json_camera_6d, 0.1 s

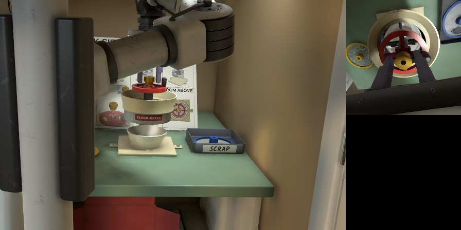R -61 -95 1065, -5 97 25, 98 0 20, 37. Base. Camera 1221, 6 -97 -25
{"arm": {"position": [-0.061, -0.095, 1.065], "rotation": [-0.198, -0.250, 0.948, 0.979, -0.001, 0.204], "gripper": 0.037}, "base": [0.000, 0.000, 0.000]}

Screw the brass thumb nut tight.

{"arm": {"position": [-0.061, -0.095, 1.065], "rotation": [-0.197, -0.250, 0.948, 0.979, -0.001, 0.203], "gripper": 0.000}, "base": [0.000, 0.000, 0.000]}
